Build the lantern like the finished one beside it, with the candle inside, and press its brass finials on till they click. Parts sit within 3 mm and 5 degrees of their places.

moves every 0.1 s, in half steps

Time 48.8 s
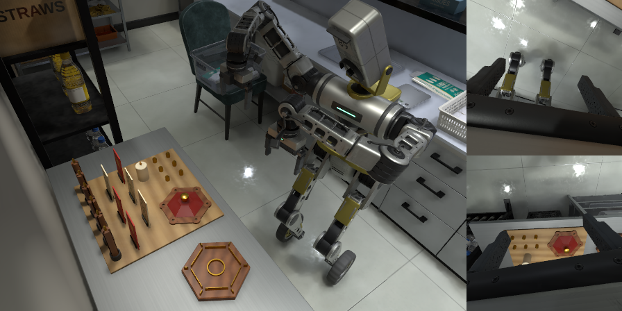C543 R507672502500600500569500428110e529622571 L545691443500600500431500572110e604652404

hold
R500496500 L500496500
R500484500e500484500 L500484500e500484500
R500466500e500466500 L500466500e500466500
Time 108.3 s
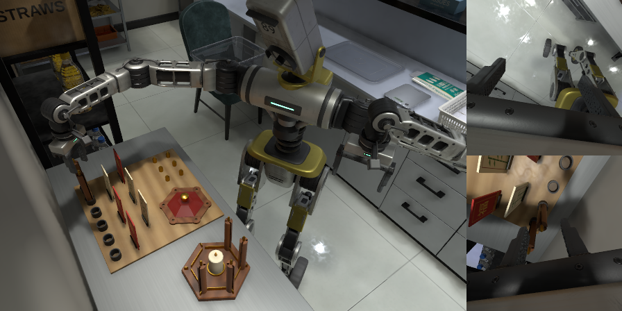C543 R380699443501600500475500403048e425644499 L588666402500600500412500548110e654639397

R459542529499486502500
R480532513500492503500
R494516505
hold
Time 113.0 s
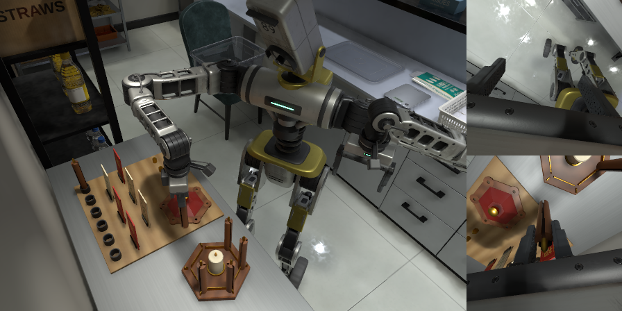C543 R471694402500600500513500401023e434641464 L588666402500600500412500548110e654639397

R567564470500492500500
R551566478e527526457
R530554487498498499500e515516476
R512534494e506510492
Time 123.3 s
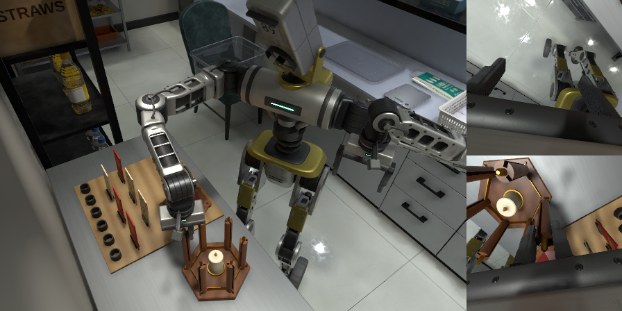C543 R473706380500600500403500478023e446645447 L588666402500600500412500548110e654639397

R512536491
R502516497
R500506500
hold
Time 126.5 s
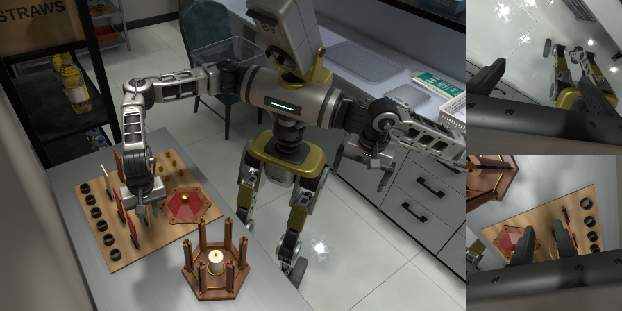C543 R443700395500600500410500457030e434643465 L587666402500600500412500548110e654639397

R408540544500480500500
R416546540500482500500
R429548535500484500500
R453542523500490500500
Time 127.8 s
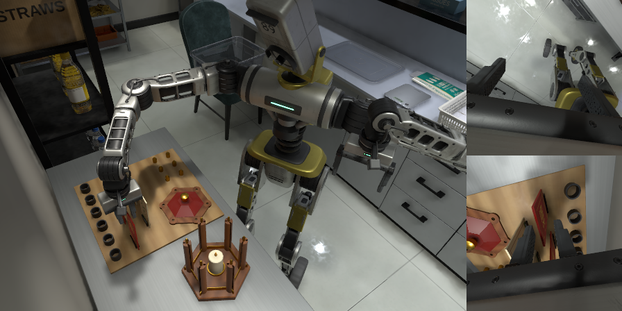C543 R425716404500600501417500444030e429650475 L588666402500600500412500548110e654639397

R500532500
R499522502
R500512500
hold
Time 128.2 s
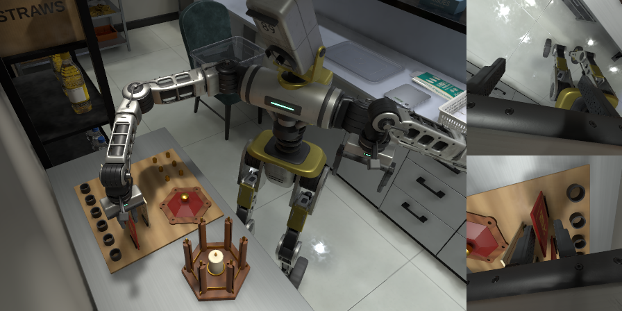C543 R426722404500600501417500444030e430652474 L588666402500600500412500548110e654639397

hold
R500498500500500500470
hold
hold
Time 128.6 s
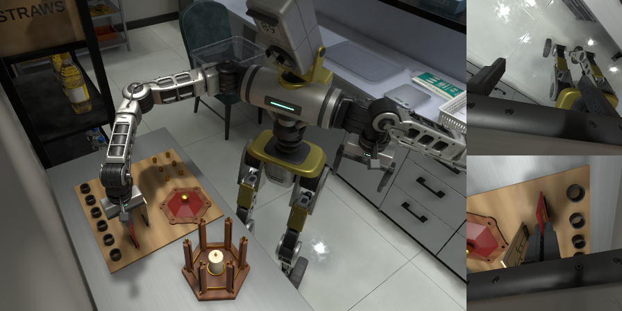C543 R426721404500600501417500444002e430652474 L588666402500600500412500548110e654639397

hold
R500498500
R500488500
R500472500
R500452500
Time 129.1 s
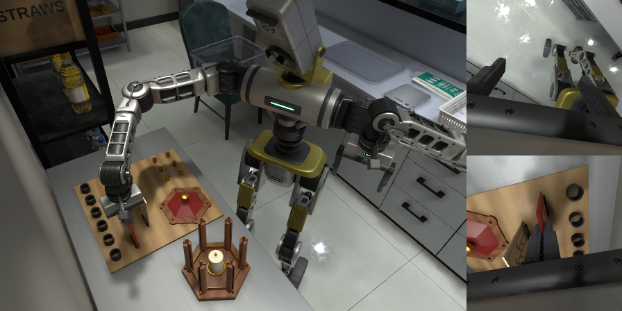C543 R426719404500600501417500444002e430651474 L587666402500600500412500548110e654639397

R503434500
R520422497
R542416494
R562418491500500500500
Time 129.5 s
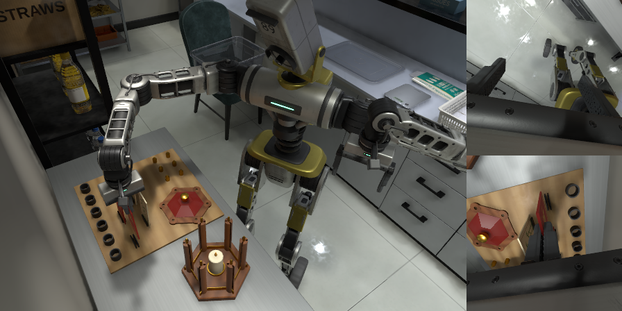C543 R430703403500600500417500445002e429645475 L587666402500600500412500548110e654639397

R576424489
R581430488e511466478
R584434488e515464474
R588438486e518468469
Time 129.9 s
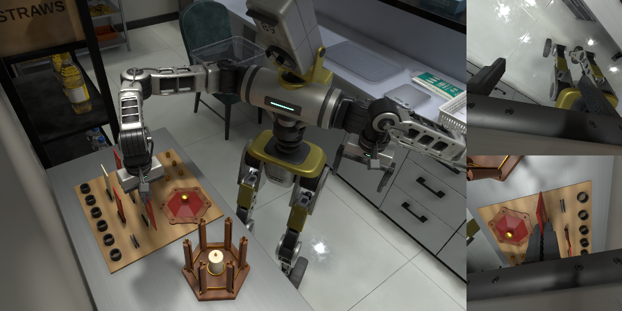C543 R447687400500600500417500445002e431637470 L588666402500600500412500548110e654639397

R591440485e523468462
R592444486
R595446486
R595452486
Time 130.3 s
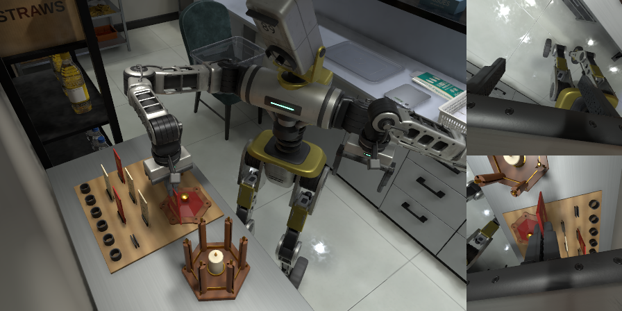C543 R464676397500600500417500445002e437631461 L588666402500600500412500548110e654639397

R598456486
R599460484
R602468484
R604480485
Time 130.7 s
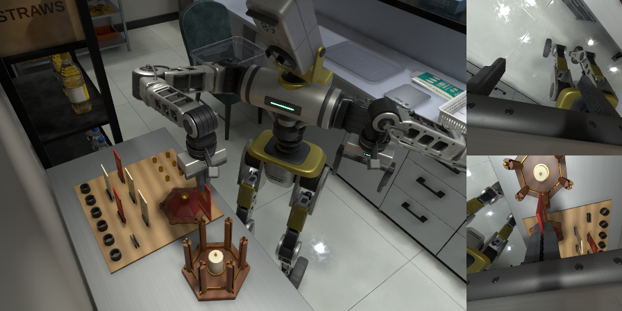C543 R489666393500600500417500445002e447625450 L588666402500600500412500548110e654639397

R601496485
R584522488
R562544491
R534546495
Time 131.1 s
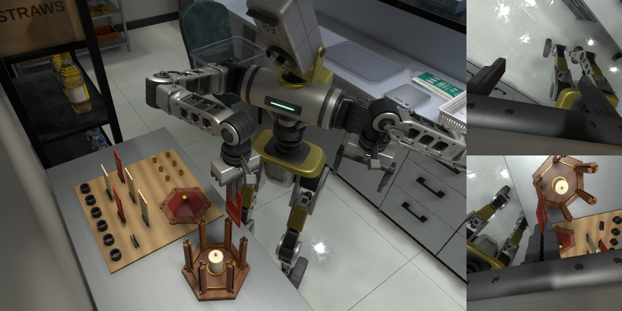C543 R507670390500600501417500445002e457625441 L588666402500600500412500548110e654639397

R511534498
R502518501
R500506500
hold
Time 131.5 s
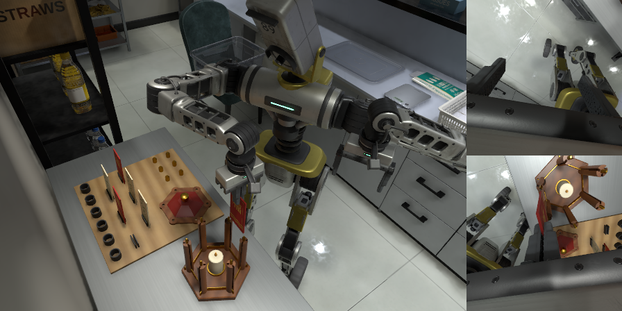C543 R508674390500600500417500445002e457627440 L588666402500600500412500548110e654639397

hold
R498510499
R497520498
R496524499
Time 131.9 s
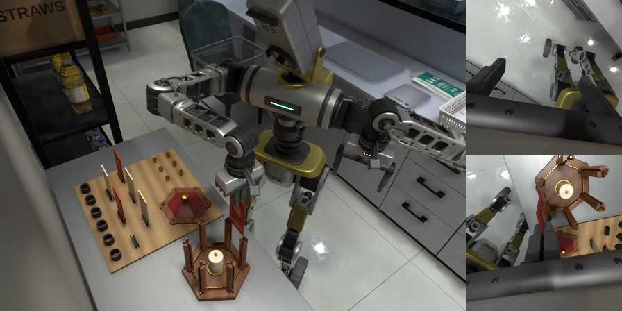C543 R508677389500600500417500445002e457629440 L588666402500600500412500548110e654639397

R499524502
R500526500
R500524500
R500514500e499500502
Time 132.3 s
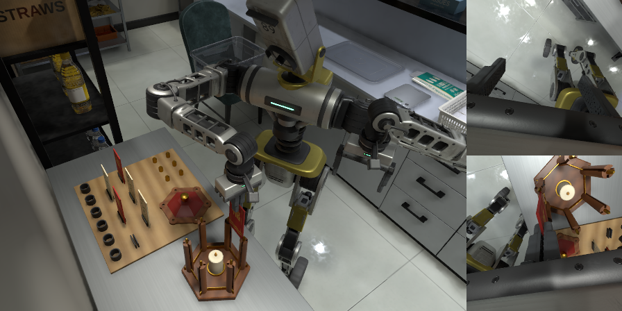C543 R508682390500600500417500445002e456631440 L588666402500600500412500548110e654639397

hold
hold
hold
R500512500500500500509
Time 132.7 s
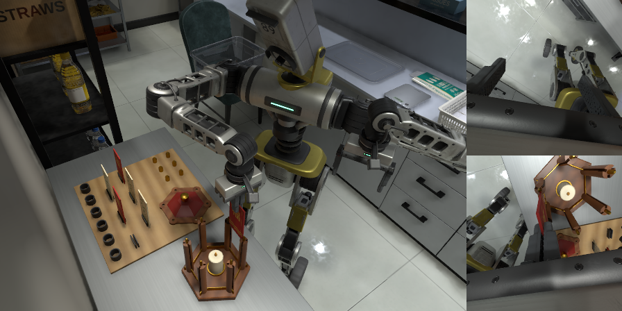C543 R508682390500600500417500445002e456631440 L588666402500600500412500548110e654639397

R500526500
R500550500500500500509
R500570500500500500509
R500584500500500500509
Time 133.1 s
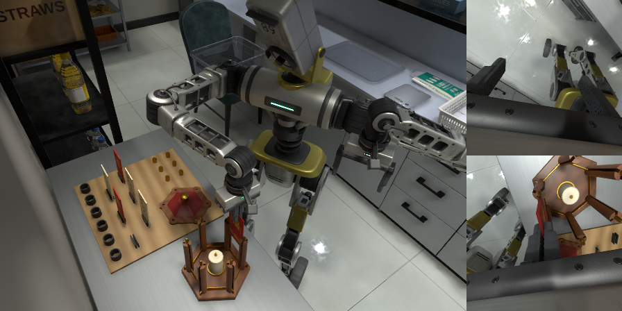C543 R508695390500600500417500445003e456636439 L588666402500600500412500548110e654639397

R500588500
R502582501498500499509
R500572500
R500552500
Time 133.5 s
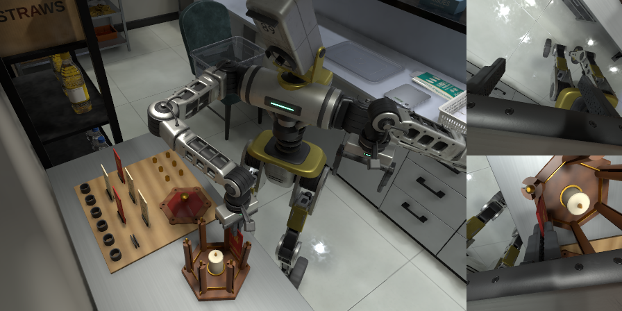C543 R508712390500600500417500445003e456645439 L588666402500600500412500548110e654639397

R500532500500500500509
R500514500
hold
hold
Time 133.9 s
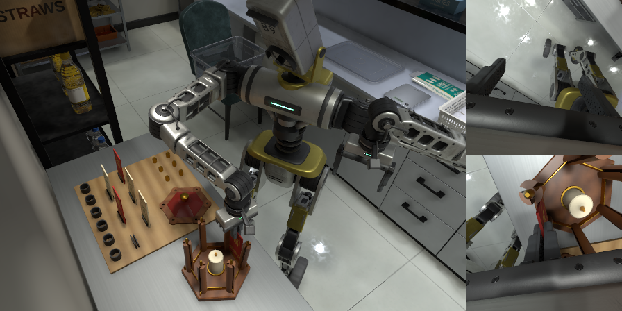C543 R508714390500600500417500445003e456647438 L588666402500600500412500548110e654639397

hold
hold
hold
R499504502502500501521
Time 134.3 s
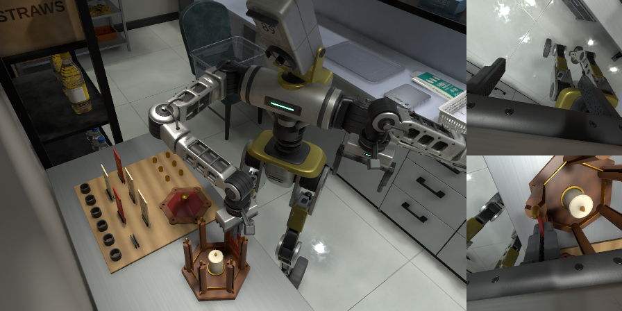C543 R508714390500600500417500445003e456647438 L588666402500600500412500548110e654639397

hold
hold
hold
hold
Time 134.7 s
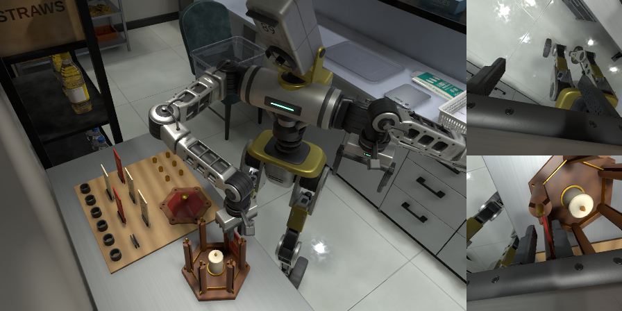C543 R508715390500600500417500445024e456647438 L588666402500600500412500548110e654639397

hold
hold
hold
hold
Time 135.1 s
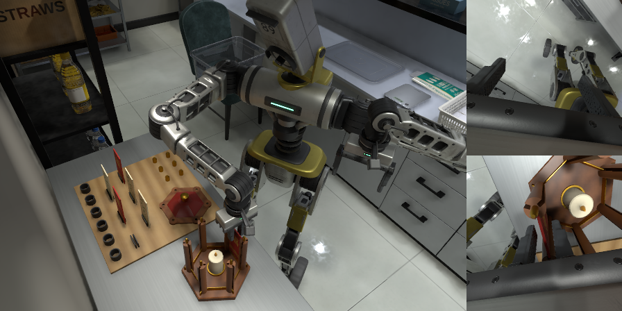C543 R508715390500600500417500445024e456647438 L588666402500600500412500548110e654639397

hold
hold
hold
hold
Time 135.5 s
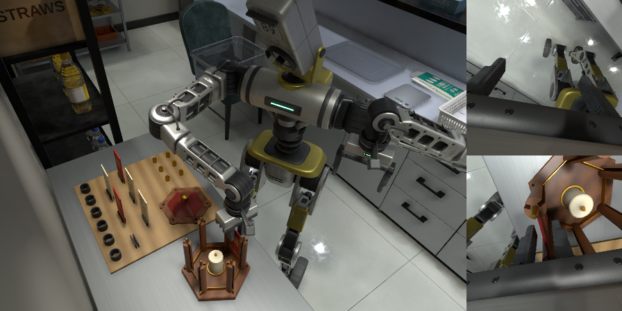C543 R508715390500600500417500445024e456647438 L588666402500600500412500548110e654639397

hold
hold
R500486500
R500470500
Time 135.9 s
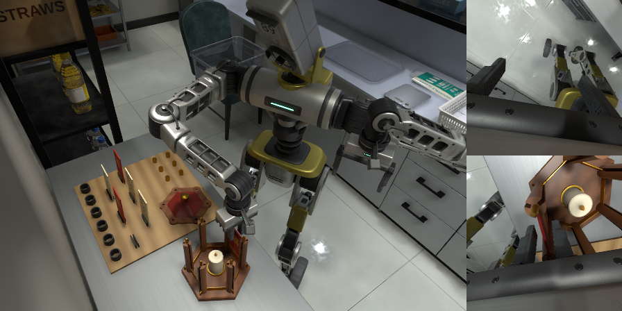C543 R508712390500600500417500445024e456647438 L588666402500600500412500548110e654639397

R500448500
R497432500
R486432505
R470448513
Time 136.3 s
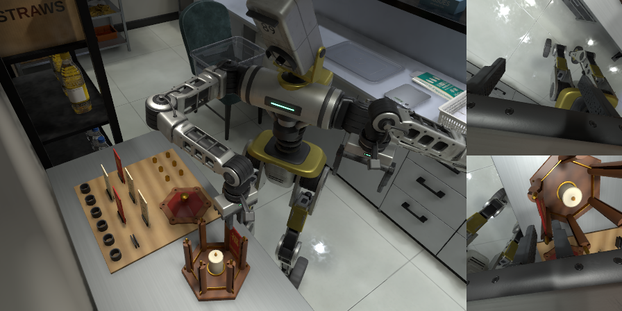C543 R506699391500600500417500445024e455640440 L588666402500600500412500548110e654639397

R441466526
R413480537
R401492543
R398502544500500500505e436498577
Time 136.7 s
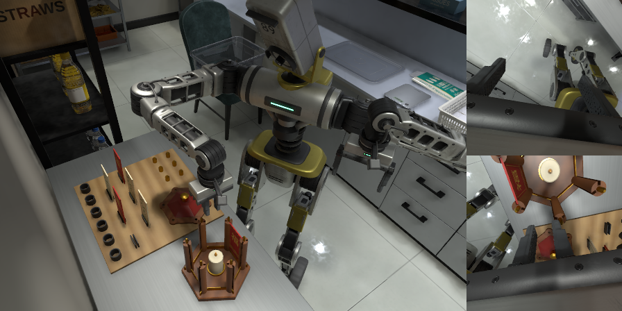C543 R488695399500600500417500445024e442638452 L587666402500600500412500548110e654639397

R398508544e442498581
R398510544
R399514545
R399516545
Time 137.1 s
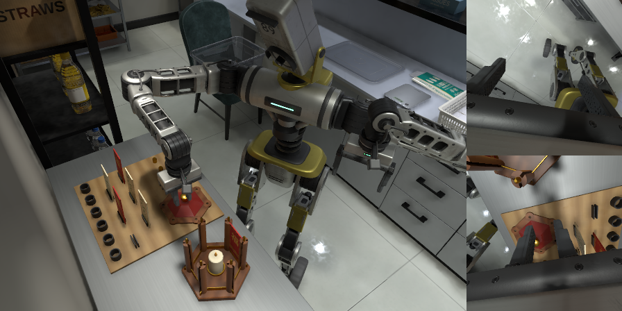C543 R466698409500600500417500445029e431639470 L587666402500600500412500548110e654639397

R401520543
R401524543
R401528543
R402534542
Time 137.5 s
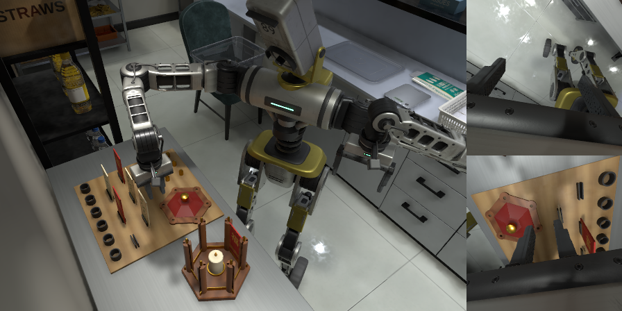C543 R444703419500600500417500445029e426643487 L588666402500600500412500548110e654639397

R413540537
R427542531e496510539
R452536521e499504522
R476528509
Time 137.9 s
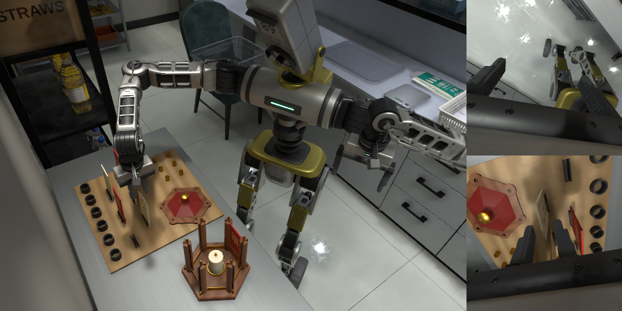C543 R431712425500600500417500445029e425645496 L587666402500600500412500548110e654639397

R493516502
hold
R500500500
hold
R500502500
R501514498
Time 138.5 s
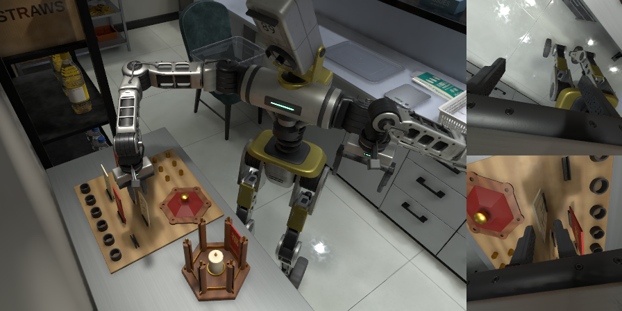C543 R430713425500600500417500445029e425646496 L588666402500600500412500548110e654639397

R501530498
R501538498
R500536500
R500520500
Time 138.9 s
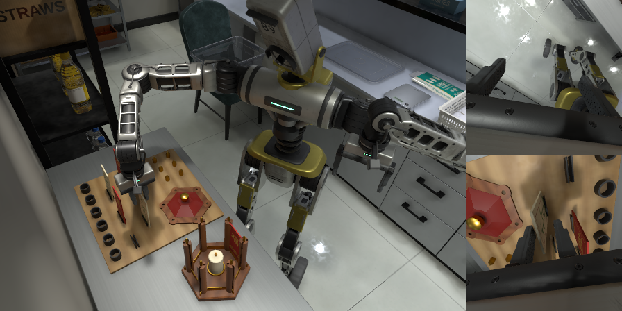C543 R431720425500600500417500445029e426648495 L588666402500600500412500548110e654639397

R500508500
hold
R500500500500500500471
hold
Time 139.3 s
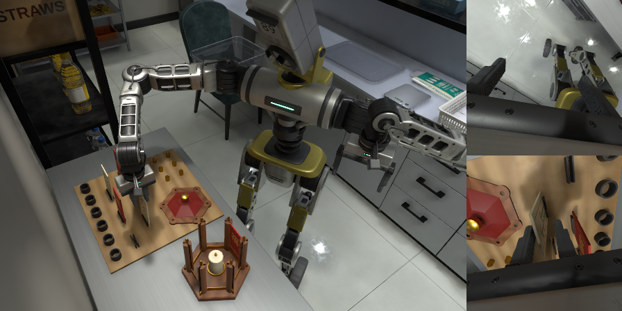C543 R431721425500600500417500445018e426648495 L588666402500600500412500548110e654639397

hold
hold
R500496500
R500484500
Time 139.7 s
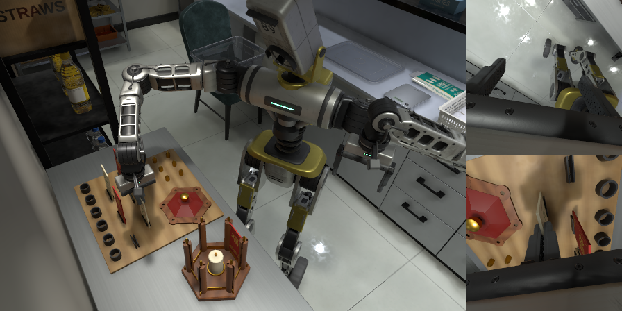C543 R431721425500600500417500445002e426648495 L588666402500600500412500548110e654639397

R500470500
R500448500
R502428497
R516412489500506500500
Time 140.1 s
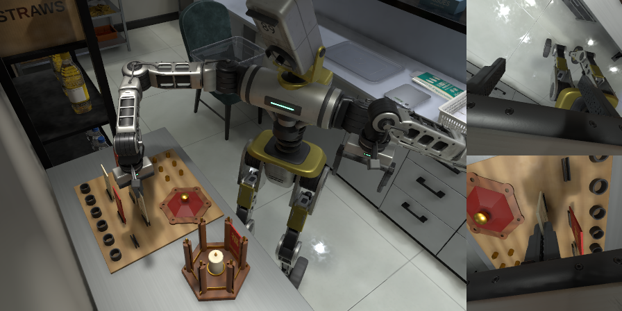C543 R431710425500600500417500445002e425645496 L587666402500600500412500548110e654639397

R532406481500512500500
R551410468500518500500e506462462
R564420458500524500500
R573428452501528498500
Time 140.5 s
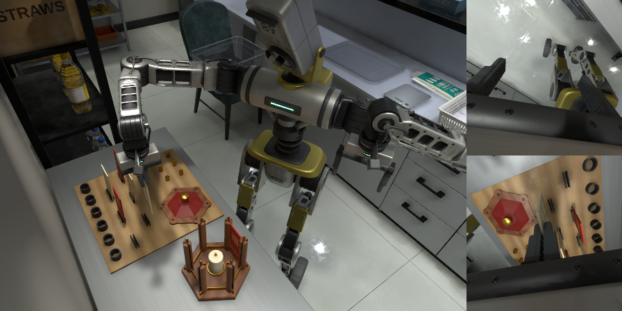C543 R441691418499600500410499456002e426638489 L588666402500600500412500548110e654639397

R580436450501530498500
R585444446500532500500
R586452444500532500500
R587456443500532500500
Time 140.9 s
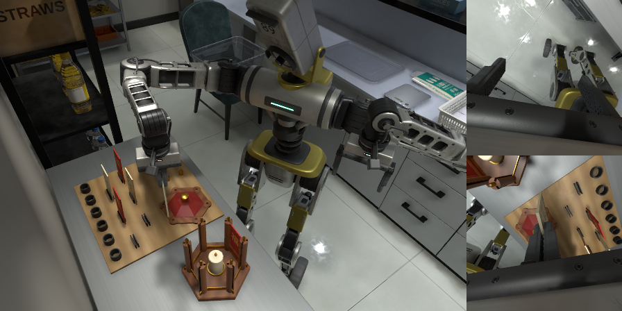C543 R458679407500600500402500478002e431631473 L588666402500600500412500548110e654639397

R590460442498534499500
R591464441498536499500
R591470441500536500500e560468425
R594476440500534500500e569470427
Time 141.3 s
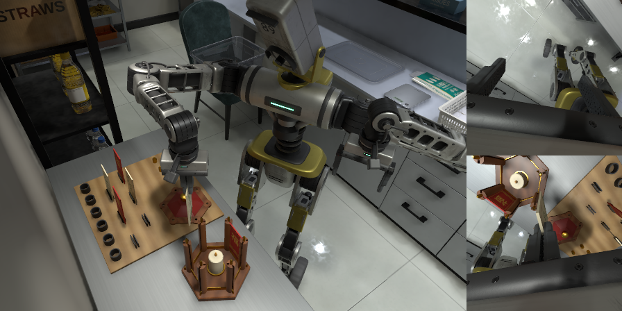C543 R478671393500600501400500504002e443625455 L587666402500600500412500548110e654639397

R594480440499536502500
R594488440500536500500
R593494439498536499500
R587510443498532499500
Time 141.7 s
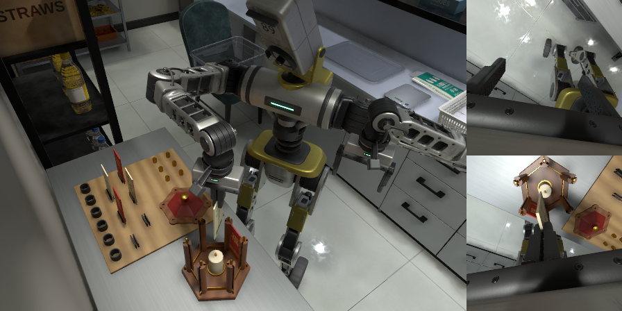C543 R498668380500600501405500531002e460622440 L588666402500600500412500548110e654639397

R574524450497528500500
R547530470497518500500
R520528487500508500500
R505518496
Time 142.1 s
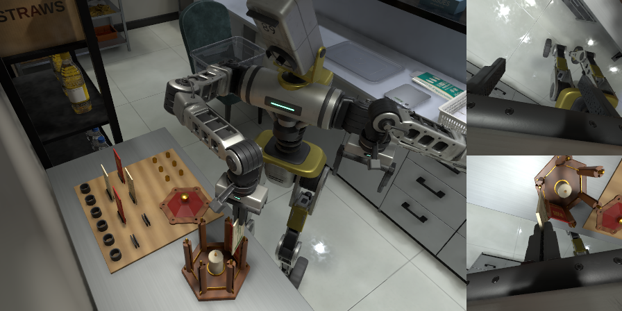C543 R509673373500600500410500544002e471624433 L588666402500600500412500548110e654639397

hold
hold
hold
hold
hold
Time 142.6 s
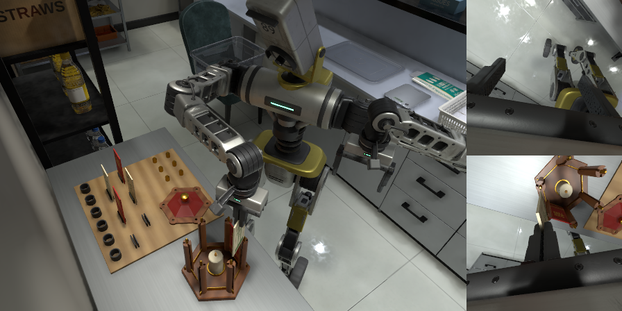C543 R509674372500600500410500544002e471625433 L588666402500600500412500548110e654639397

R498510499
R497522500500502500500
R499526502
R500526500
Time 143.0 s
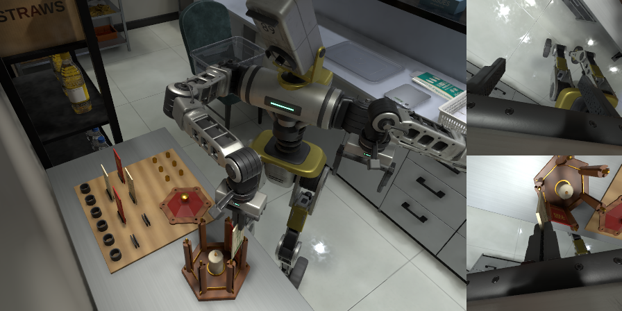C543 R509678372500600500411500545002e470626433 L587666402500600500412500548110e654639397

R500524500
R500524500
hold
R500504500
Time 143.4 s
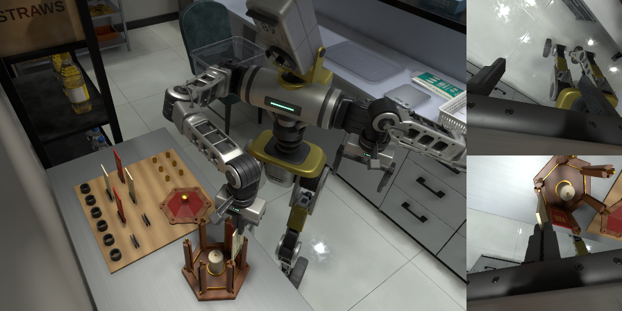C543 R509682372500600500411500545002e469629433 L588666402500600500412500548110e654639397

hold
hold
R500512500500500500509
R500526500
R500550500500500500509
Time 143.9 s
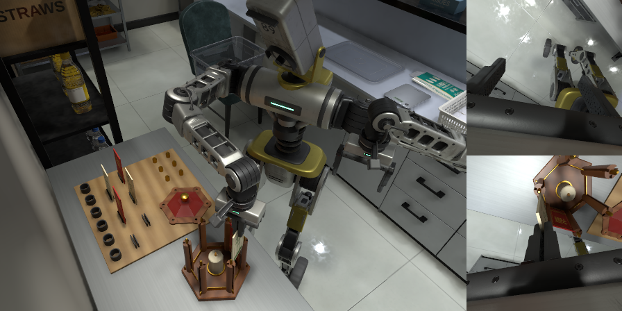C543 R509686372500600500411500545003e469630433 L588666402500600500412500548110e654639397

R503570500500500500509
R500584500500500500509
R500586500
R500582500500500500509
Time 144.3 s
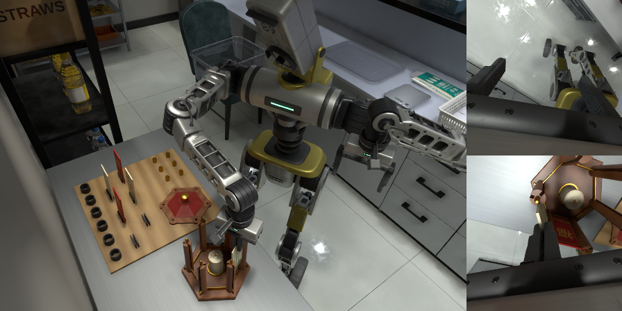C543 R509704372500600500411500545003e468638431 L588666402500600500412500548110e654639397

R502572501
R500552500
R500532500
R500514500
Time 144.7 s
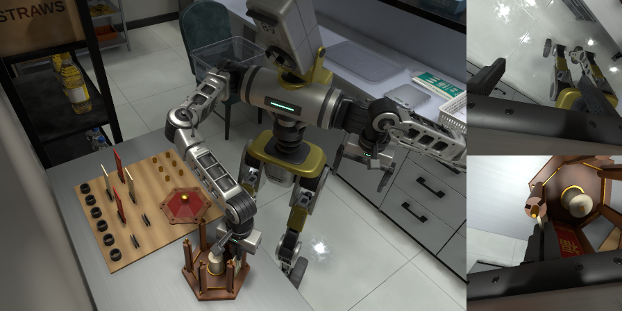C543 R509714372500600500410500545004e469645431 L588666402500600500412500548110e654639397

R500504500500500500509
hold
R500502500
R500502500500500500521
hold
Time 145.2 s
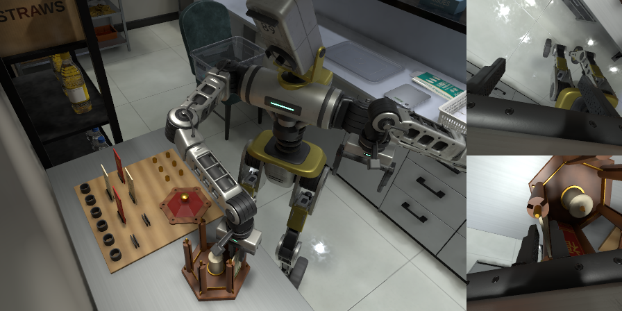C543 R509714372500600500410500545024e469645431 L588666402500600500412500548110e654639397

R500498500
R500486500
R500472500
R492458504500498500500
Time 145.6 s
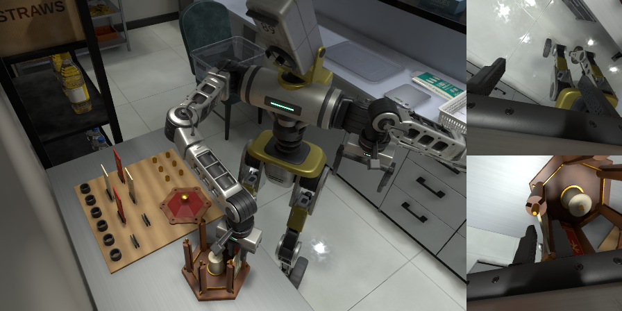C543 R509712372500600500410500545024e469643431 L588666402500600500412500548110e654639397

R480448510500494500500
R455450524500486500500
R429460539500480500500
R413472547500474500500
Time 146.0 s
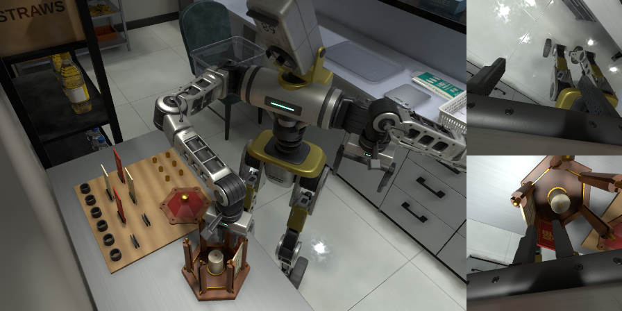C543 R500701378500600500407500536024e459637437 L588666402500600500412500548110e654639397

R406478550500472500500
R405486551501472498500e427488565
R405490551501472498506e434488568
R403494553502472501500
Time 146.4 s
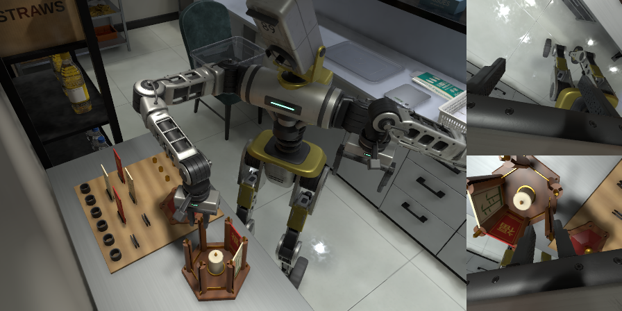C543 R480698389501600499401501515030e443634451 L588666402500600500412500548110e654639397

R403496553502472501500
R403498550500472500500
R403500550500472500500
R405504551502470501500
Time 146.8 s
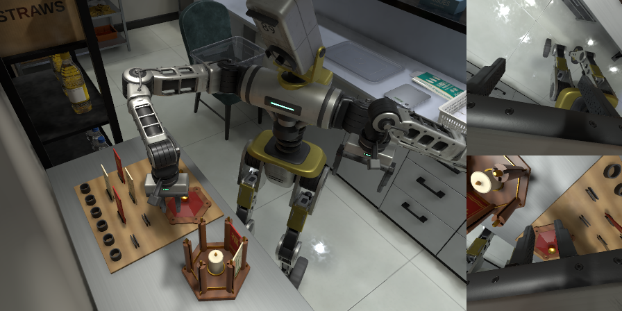C543 R459697401500600499400500494030e433636468 L588666402500600500412500548110e654639397

R405506551502470501500
R405508551500472500500
R405510551500472500500
R405514551502472501500
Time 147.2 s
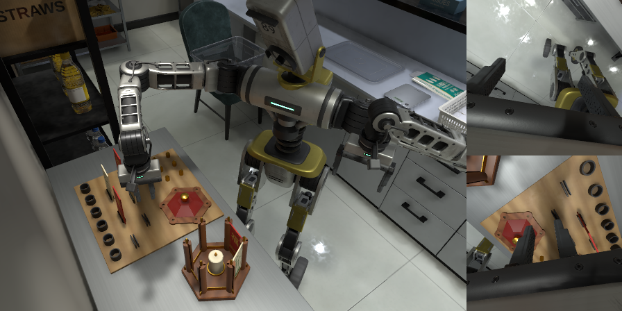C543 R441699411501600500403500475030e427638484 L588666402500600500412500548110e654639397

R406518550502472501500e490506557
R406524550500472500500
R410530548500472500500
R421540543500476500500
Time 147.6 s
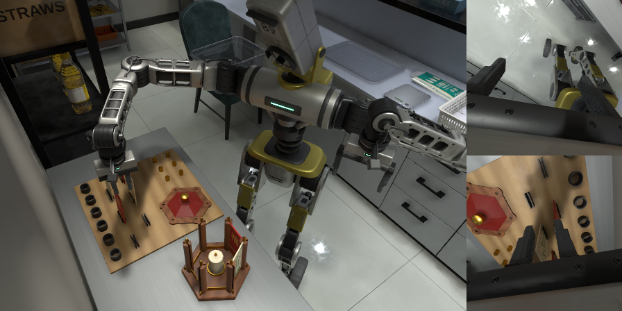C543 R418704424501600500411501453030e426641495 L588666402500600500412500548110e654639397

R435546534499480502500
R459542522500486503500
R481532508
R496516502
